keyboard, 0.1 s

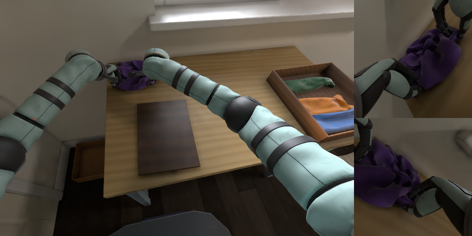R -81 481 501, -10 99 5, -2 -6 100, 14, tips 13 28 103, 18 55 106, 3 55 105. L -226 482 480, 7 100 5, -8 6 -100, 11, tips 13 -30 102, 18 -52 104, 3 -55 104. Base. Camera 493, 4 84 55, 100 -5 0

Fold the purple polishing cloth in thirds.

R> thumb 0 4 -1 index 0 -2 -1 middle 0 -1 0 L> w1 x8
